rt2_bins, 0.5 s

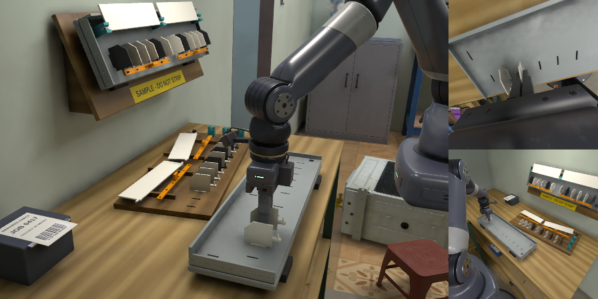R 417 406 77, 0 -1 -100, 0 -100 1, 1. Base. Camera 265 1096 467, 30 -89 -34, -94 -33 2

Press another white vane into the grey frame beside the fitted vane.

0 128 128 118 128 128 128 254 128 128 128
